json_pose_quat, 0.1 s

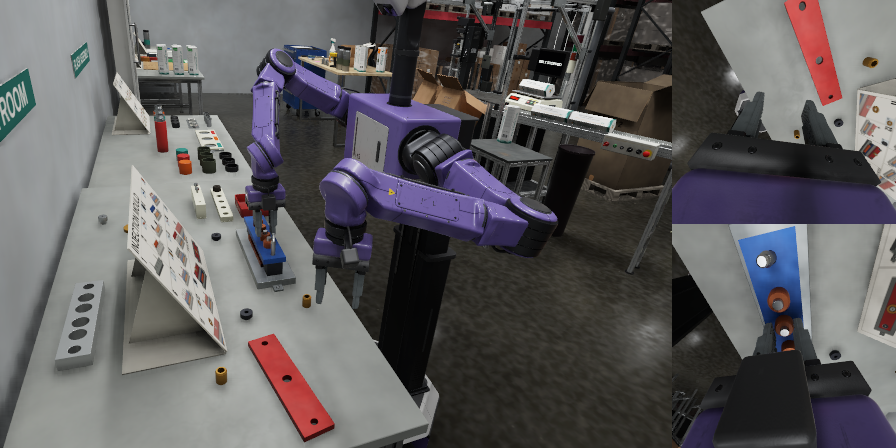R 428 34 99, -1 0 -100, 100 0 -1, 28. L 401 470 179, 0 0 -100, 88 -48 0, 54. Base. Camera 677 1049 635, -37 -82 -44, -93 37 8
{"right": {"position": [0.428, 0.034, 0.099], "rotation": [0.002, -0.707, -0.707, 0.005], "gripper": 0.028}, "left": {"position": [0.401, 0.470, 0.179], "rotation": [0.001, 0.860, 0.510, 0.002], "gripper": 0.054}, "base": [0.000, 0.000, 0.000]}

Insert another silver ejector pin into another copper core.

{"right": {"position": [0.427, 0.033, 0.103]}, "base": [0.000, 0.000, -0.001]}
